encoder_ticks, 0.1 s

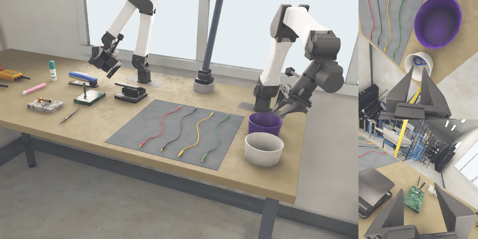R joints -69 -10 154 42 7 44, 267 -358 980, 92 36 -13, 36 -68 64, 75. L joints -37 17 85 81 62 -14, 338 420 979, 25 -40 -88, -34 81 -47, 23. Camera 1333 607 1433, -78 -43 -46, -50 87 3
1261,1930,3802,2523,2133,2551,75,1628,2238,3017,2969,2752,1891,23

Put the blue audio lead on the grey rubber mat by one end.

1261,1930,3802,2523,2133,2551,75,1700,2238,3007,2936,2801,1797,23
